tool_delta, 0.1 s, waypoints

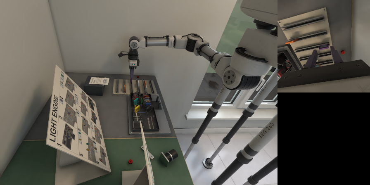R -1 515 890, -1 100 0, -10 0 100, 44. Base. Camera 1389, 6 60 80, 100 -10 0

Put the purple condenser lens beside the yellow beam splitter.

R499501525500500500501 B500500500
